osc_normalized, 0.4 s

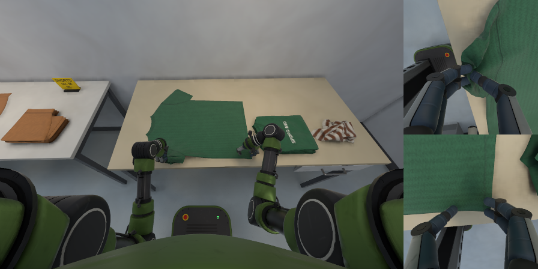R 460 -263 834, 0 0 -100, 1 -100 0, 47, tips 0 -33 146, 12 32 146, -12 32 146. L 420 208 872, 0 0 -100, 96 -27 0, 0, tips 0 6 142, 12 -6 144, -12 -5 143. Base. Head 0 57. Camera 102 0 1606, 54 0 -84, 0 -100 0

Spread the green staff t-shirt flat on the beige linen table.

[0.000, 0.005, -0.036, 0.000, 0.000, -0.085, 0.25, 0.000, 0.000, 0.000, 0.000, 0.000, 0.000, 0.000, 0.000, 0.000, 0.000, 0.000, 0.000, 0.000, 0.000, 0.000, 1.00, 0.000, 0.000, 0.000, 0.000, 0.000, 0.000, 0.000, 0.000, 0.000, 0.000, 0.000, 0.000, 0.000, 0.000]
